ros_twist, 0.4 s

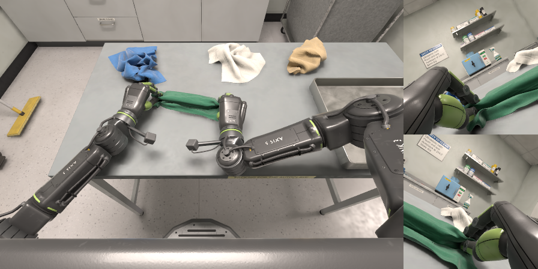R 509 -68 843, 78 2 -63, 63 -12 77, 0, tips 16 39 125, 24 52 126, 6 49 126, -10 43 56, -22 42 51. L 549 149 842, 71 -32 -63, -63 11 -77, 0, tips 15 -38 125, 26 -48 125, 7 -49 125, -10 -43 56, -22 -42 51. Base. Head 0 58. Camera 91 1 1327, 53 0 -85, 0 -100 0

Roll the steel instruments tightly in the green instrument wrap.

right_twist: {linear: {x: 0.002, y: -0.003, z: 0.000}, angular: {x: 0.00, y: 0.00, z: 0.00}}
right_gripper: {position: 0.000}
right_thumb: {thumb_x: 0.000, thumb_y: 0.000, thumb_z: 0.000}
right_index: {index_x: 0.000, index_y: 0.000, index_z: 0.000}
right_middle: {middle_x: 0.000, middle_y: 0.000, middle_z: 0.000}
right_ring: {ring_x: 0.000, ring_y: 0.000, ring_z: 0.000}
right_little: {little_x: 0.000, little_y: 0.000, little_z: 0.000}
left_twist: {linear: {x: 0.000, y: 0.000, z: 0.000}, angular: {x: 0.00, y: 0.00, z: 0.00}}
left_gripper: {position: 0.000}
left_thumb: {thumb_x: 0.000, thumb_y: 0.000, thumb_z: 0.000}
left_index: {index_x: 0.000, index_y: 0.000, index_z: 0.000}
left_middle: {middle_x: 0.000, middle_y: 0.000, middle_z: 0.000}
left_ring: {ring_x: 0.000, ring_y: 0.000, ring_z: 0.000}
left_little: {little_x: 0.000, little_y: 0.000, little_z: 0.000}
cmd_vel: {linear: {x: 0.000, y: 0.000}, angular: {z: 0.000}}
head: {pan: 0.00, tilt: 0.00}
